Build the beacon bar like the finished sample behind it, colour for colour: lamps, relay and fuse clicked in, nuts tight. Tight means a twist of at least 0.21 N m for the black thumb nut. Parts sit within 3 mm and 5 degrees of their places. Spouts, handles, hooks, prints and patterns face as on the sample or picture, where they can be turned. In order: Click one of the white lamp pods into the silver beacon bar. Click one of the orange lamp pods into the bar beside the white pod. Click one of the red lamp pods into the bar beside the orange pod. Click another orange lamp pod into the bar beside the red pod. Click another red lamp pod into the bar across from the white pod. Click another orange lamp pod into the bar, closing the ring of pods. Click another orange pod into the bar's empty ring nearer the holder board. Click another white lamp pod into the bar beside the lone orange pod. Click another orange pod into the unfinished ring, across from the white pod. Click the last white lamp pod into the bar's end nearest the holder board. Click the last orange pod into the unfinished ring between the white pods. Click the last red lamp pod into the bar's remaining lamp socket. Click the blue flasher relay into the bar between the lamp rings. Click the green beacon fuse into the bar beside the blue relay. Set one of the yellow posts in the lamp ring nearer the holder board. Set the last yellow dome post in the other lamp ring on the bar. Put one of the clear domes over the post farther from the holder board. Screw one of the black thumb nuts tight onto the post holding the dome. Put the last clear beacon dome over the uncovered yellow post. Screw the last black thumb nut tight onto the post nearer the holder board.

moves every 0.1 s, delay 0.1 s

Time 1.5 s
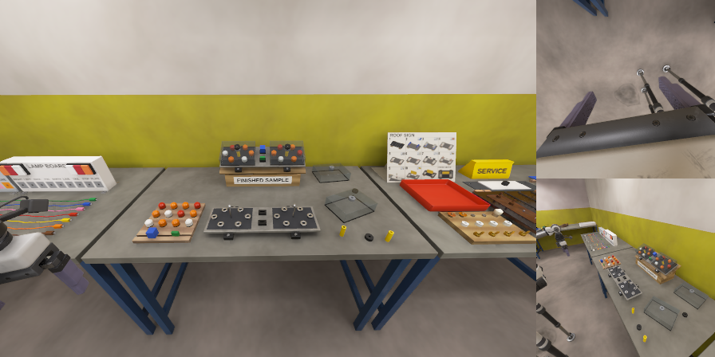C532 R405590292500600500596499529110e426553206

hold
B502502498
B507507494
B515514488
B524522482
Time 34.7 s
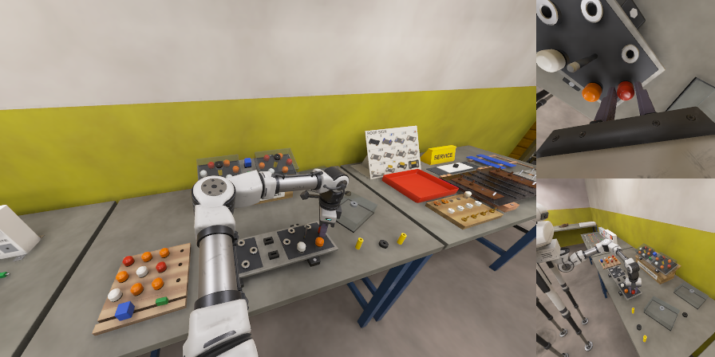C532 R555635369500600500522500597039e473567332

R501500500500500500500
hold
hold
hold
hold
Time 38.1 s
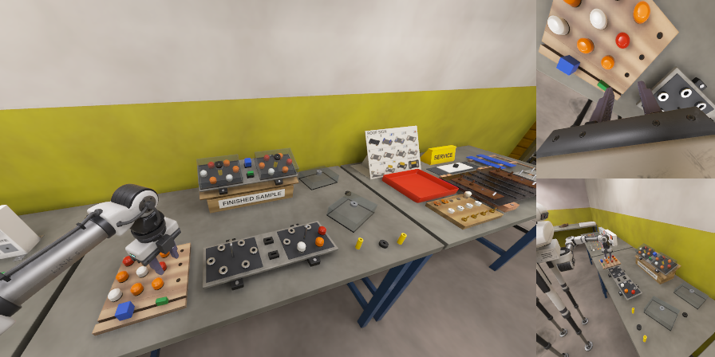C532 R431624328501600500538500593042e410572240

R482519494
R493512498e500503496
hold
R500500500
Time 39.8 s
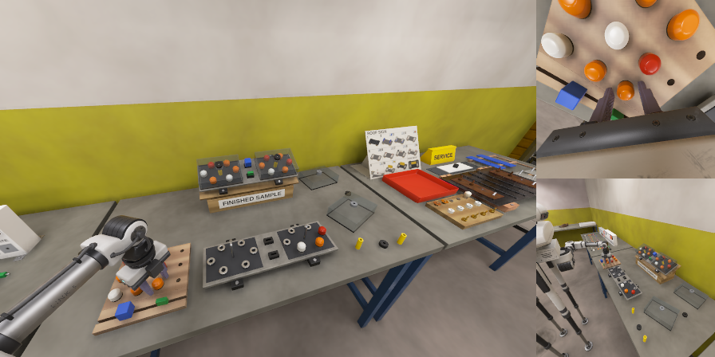C532 R421643325500600500539500592042e409583235

hold
hold
hold
hold
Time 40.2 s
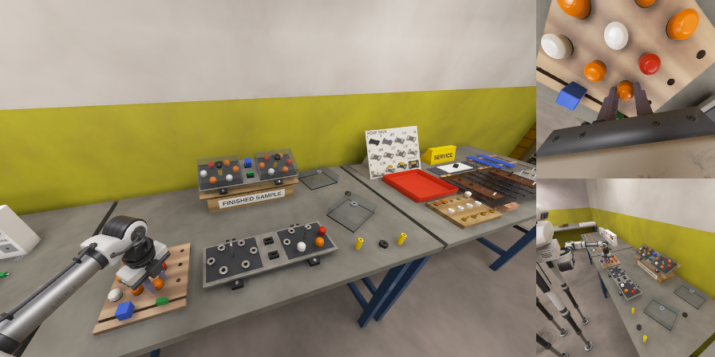C532 R421643325500600500539500592026e409583235

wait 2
R500490500500500500490e501490501
R502478501
R507463504
R516455507
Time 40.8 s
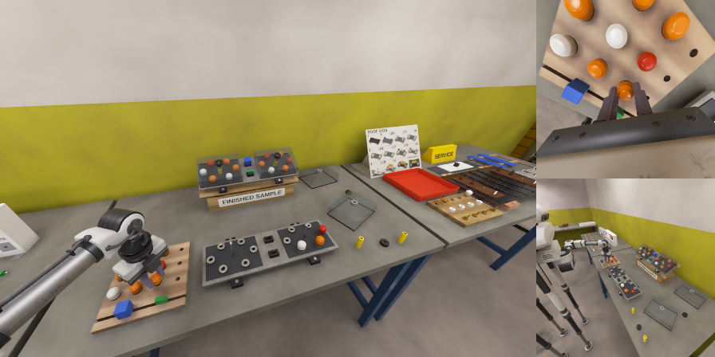C532 R422635325500600500539500592026e410578235

R528456512
R538462517e501474527
R546471520
R551478522
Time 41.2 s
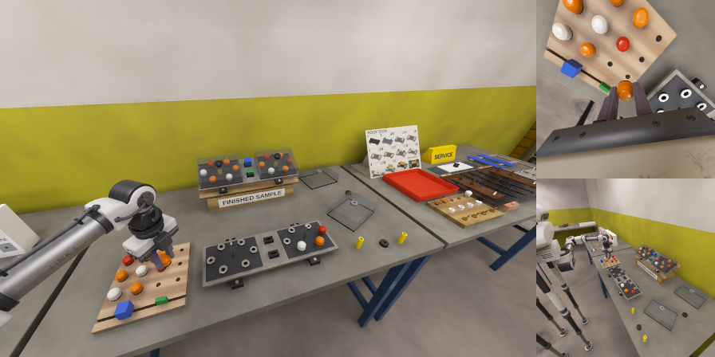C532 R434620331499600500539500592026e410571242

R554486522
R555489524e507486544
R555493524e510486546
R555495524e513486547
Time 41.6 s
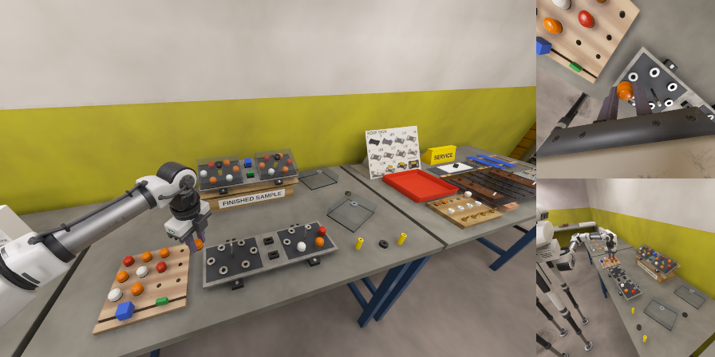C532 R456614340499600500539501592026e412565258

R555498524
R555499523
R555499523
R555498524e526492549
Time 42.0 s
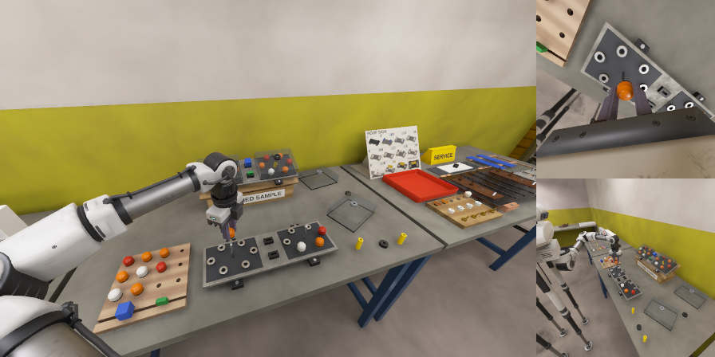C532 R478613349499600499539501592026e418560278

R555499524e529491547
R556499524e532493545
R555500523e535496544
R555501523e538499543
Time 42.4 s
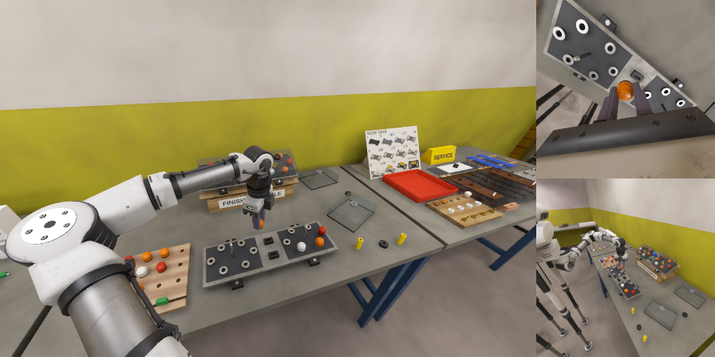C532 R500613359499600499539501592026e429557298

R555502524e540499540
R555504524e542500537
R555507523e544503535
R554511523e544507532
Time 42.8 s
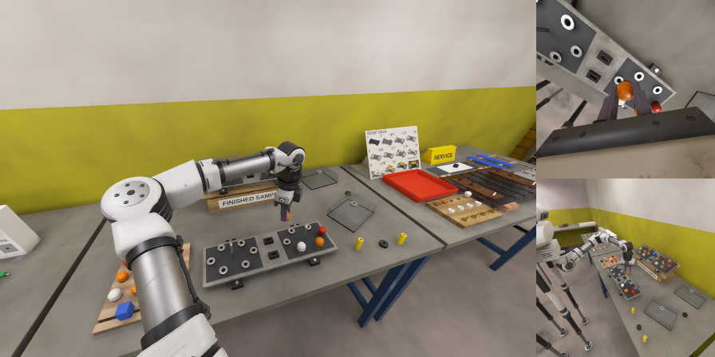C532 R522614368499600499539501592026e446557315

R550519521e543512529
R543525519e538515524
R529527513e525516516
R515524507e511513508
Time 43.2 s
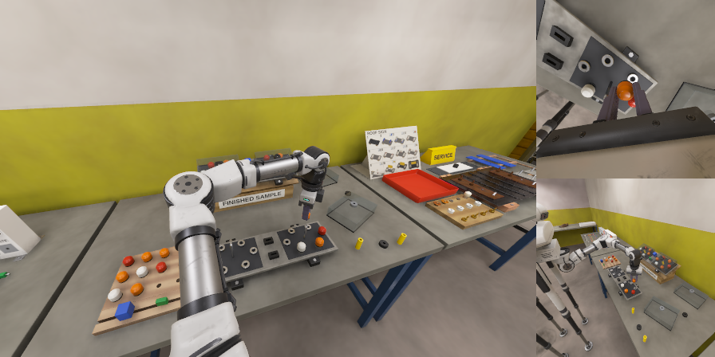C532 R541622376499600499539501592026e464561327

R504515502
hold
R500500500
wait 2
R500506501
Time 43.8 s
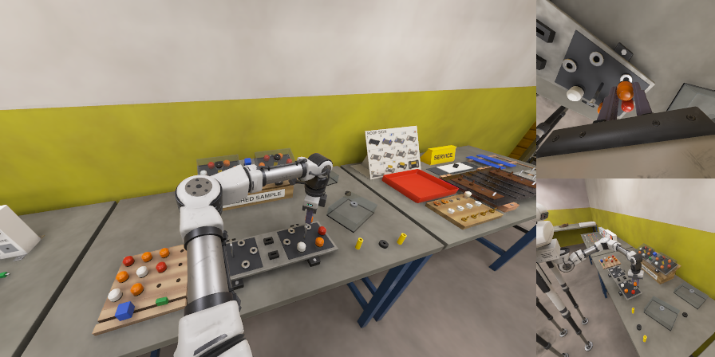C532 R544627377500600500539501592026e467565329

R501512501
R501514501
R500512500
R500511500
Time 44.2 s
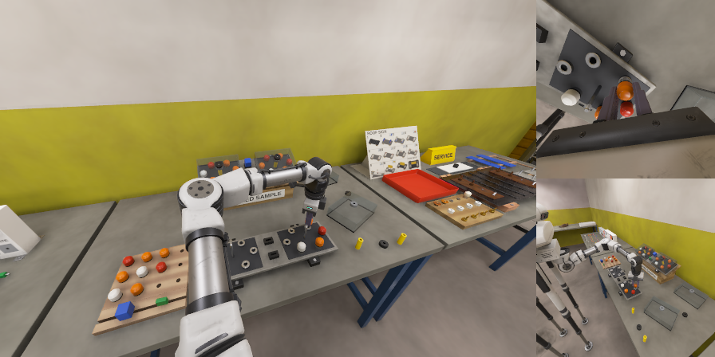C532 R544631377500600499539501592026e467567330

R500511500
R500513500
R500515500e500505501
R500515500e501503501
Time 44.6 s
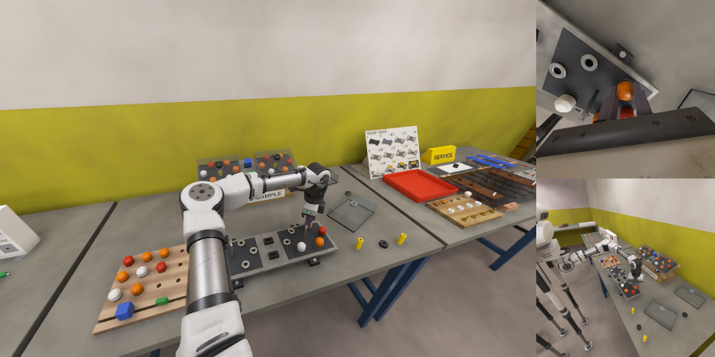C532 R544636377500600500539500592026e467569331

R500517500e500506501
R500509500e499504500
R500500500e499499499
R500498500
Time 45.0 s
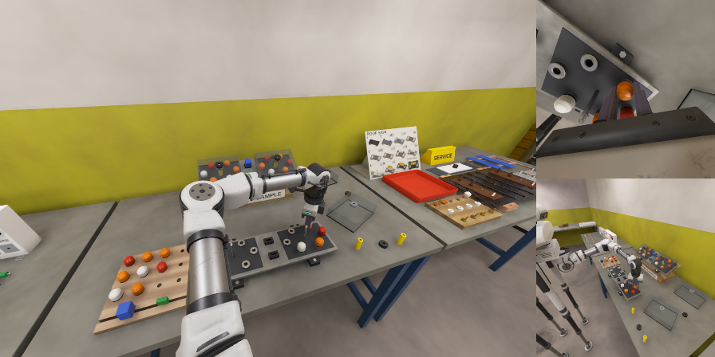C532 R544636378500600500539500592026e467569331

R500497500
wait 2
R500499500499500500517
R500500500
hold
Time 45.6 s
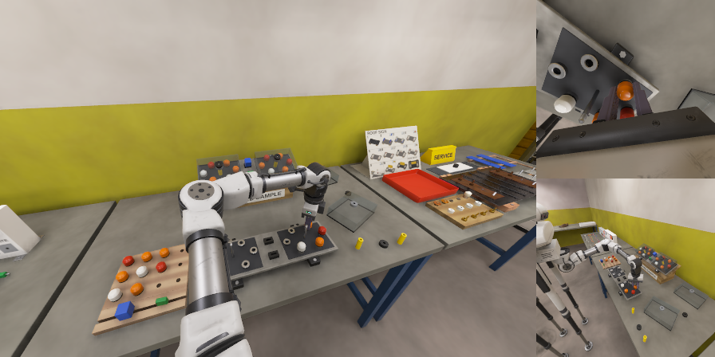C532 R544636377500600500539500592026e467568330

hold
hold
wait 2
R500490500
R498479499
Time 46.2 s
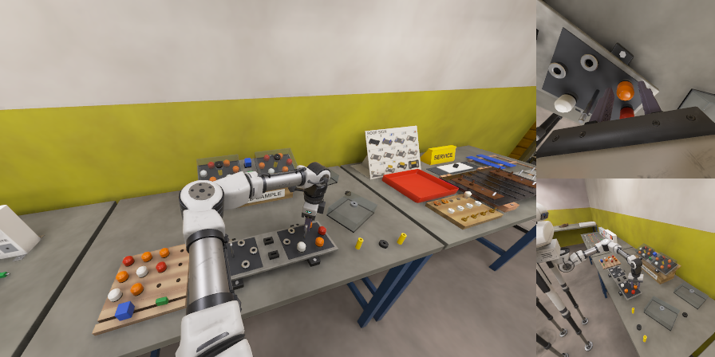C532 R544636377500600499539501592043e467569330

R488469496
R476468493e479481486
R460474489e466482479
R450483485e457488473
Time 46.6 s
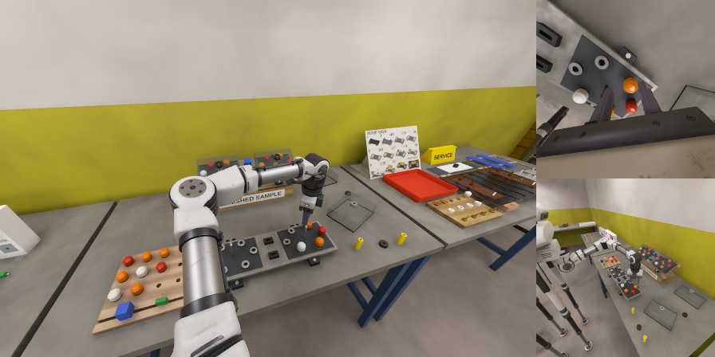C532 R539625376500600499540501592043e463563327

R443491482e453494469
R442496482e454498467
R442499482e456498464
R442502482
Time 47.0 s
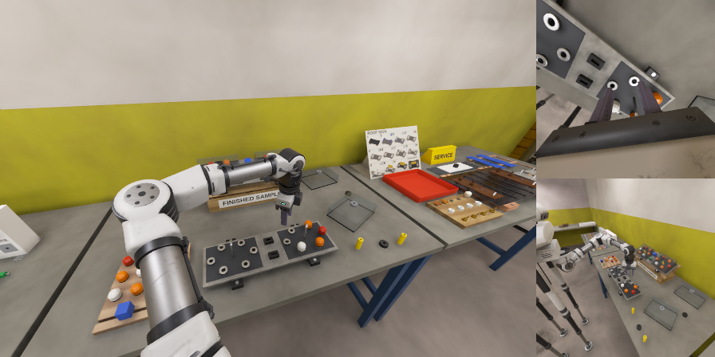C532 R518620369500600500540500592043e445560315

R442504482
R442505482e464505459
R442506481e467504457
R442506481e470504455
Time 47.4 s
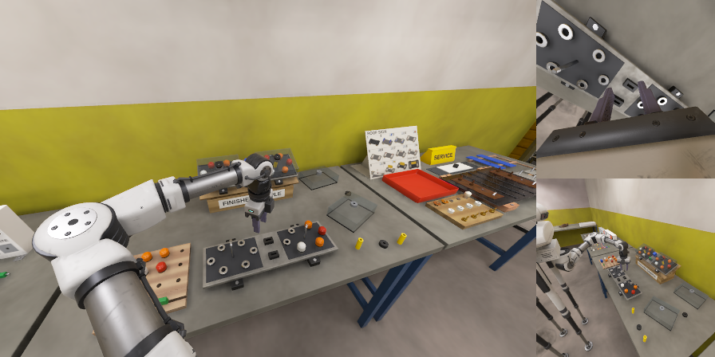C532 R495622362500600500540500592043e429561300

R442506482e474506456
R441505483e477507456
R442505482e480507456
R442506482e483507457
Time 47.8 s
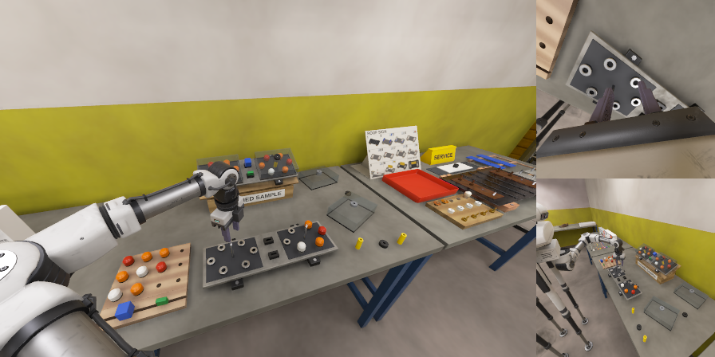C532 R471624355500600500539500592043e418564281

R442506482e486507458
R442506482e489507460
R442507482e491507461
R442507482e493508464
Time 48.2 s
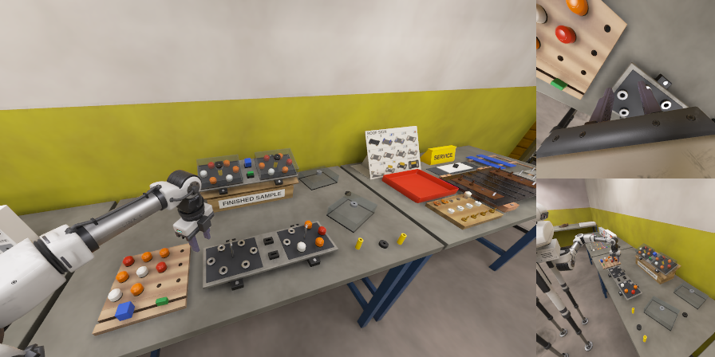C532 R448626348500600500540500592043e412567264

R444508482e495508469
R447509483e497507474
R458510487
R471509491
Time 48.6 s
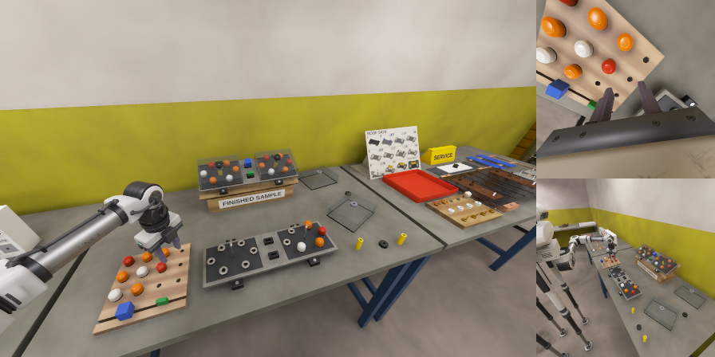C532 R425629341500600500540500592043e410570251

R486506496
hold
R500500500
hold
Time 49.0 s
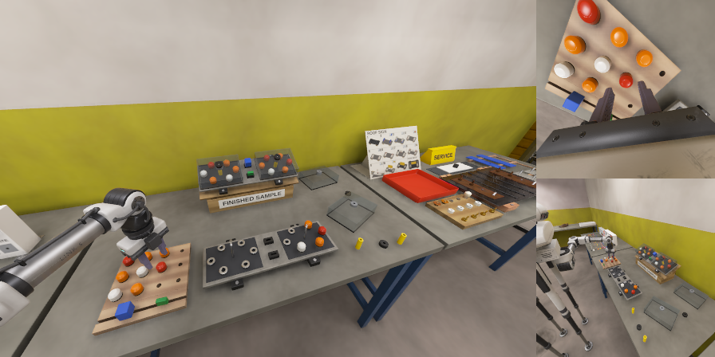C532 R417632338500600500540500592043e409572248

hold
R500508501
R500516501
R501522501
R500521500
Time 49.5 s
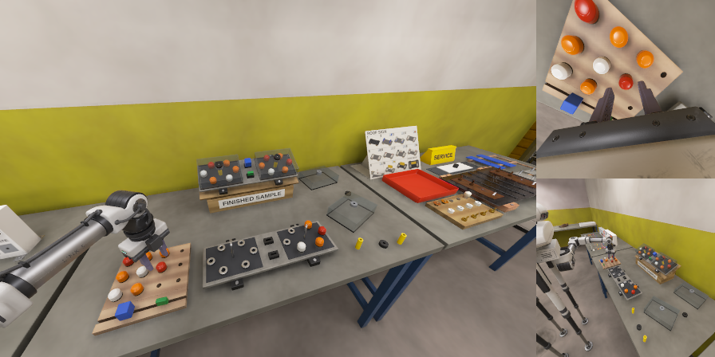C532 R417635338500600500539500592043e409574248

R501518500
R500513500e500502501
R500507500
hold
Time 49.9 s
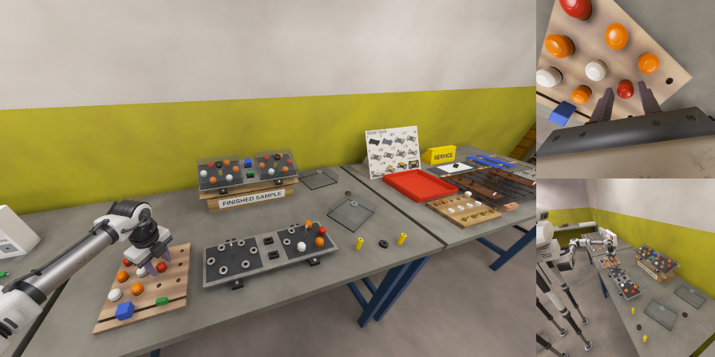C532 R418642338500600500539500592043e409577249

hold
R500500500500500500476
hold
hold
hold
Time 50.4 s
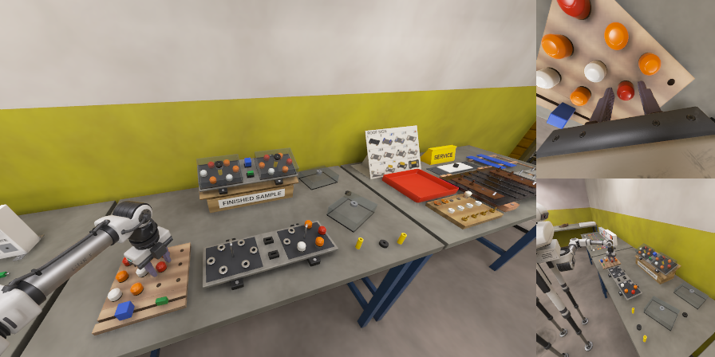C532 R417642338500600500539500592036e409576248

hold
hold
hold
R500500500500500500490
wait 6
R501491500
R504482501
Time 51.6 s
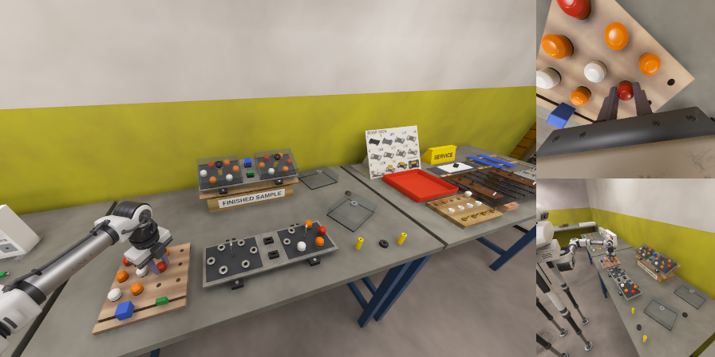C532 R417642338500600500539500592026e409577249

R515476505
R529476509
R542479513e503486520
R548484515e504486525
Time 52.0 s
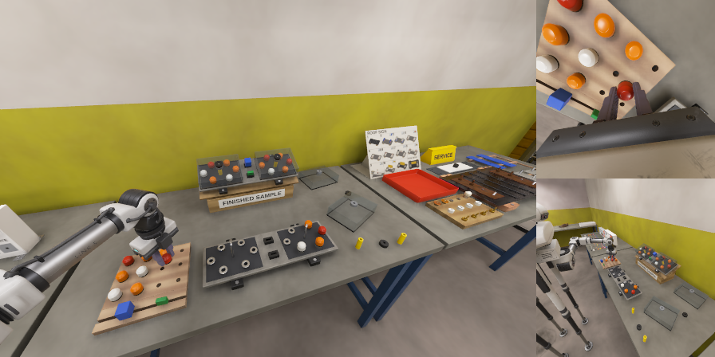C532 R425633341500600500539500592026e409573251

R553489517e504490528
R554492517e505494531
R555494517e507494534
R555495517e509494536
